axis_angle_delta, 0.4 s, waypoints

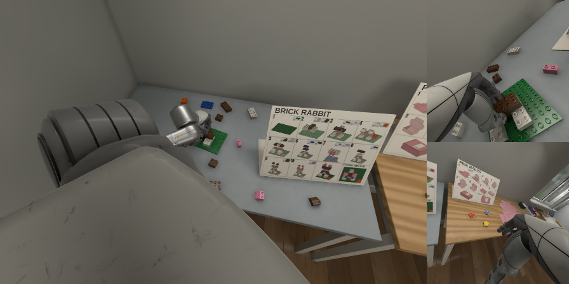R 588 -382 355, 0 0 -100, 100 -2 0, 104, tips 9 -10 133, 25 112 135, 7 113 135, -11 113 131. L 381 544 46, 2 0 -100, -87 -50 -2, 26, tips 15 -29 134, 25 -71 135, 7 -71 134, -11 -47 60. Base. Head 55 55. Camera 94 59 767, 33 47 -82, 82 -57 0

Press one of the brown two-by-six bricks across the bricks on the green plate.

right position: 0.0 0.0 0.0; rotation: 1.00 0.02 -0.03 0.1
left position: 0.0 -0.1 -0.1; rotation: -0.61 0.77 -0.17 0.3; gripper: 3.1; thumb: 0.0 0.3 0.0; index: 0.0 -0.3 0.0; middle: 0.0 -0.3 0.0; ring: 0.0 0.0 0.0
